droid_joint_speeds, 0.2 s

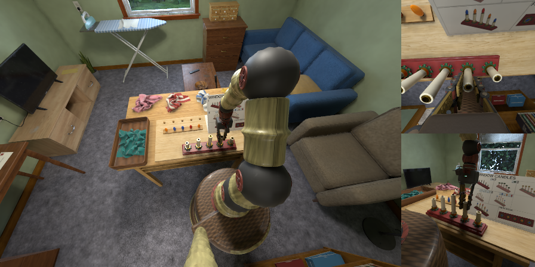R joints 26 0 40 110 -2 39 -5, 367 -168 135, -15 5 -99, -34 -94 0, 23. Torso joints 249. Camera 36 158 925, 46 -23 -85, -45 -89 0

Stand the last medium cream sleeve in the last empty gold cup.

[0.00, 0.01, 0.01, 0.00, 0.00, -0.02, 0.00, 0.72, 0.000]
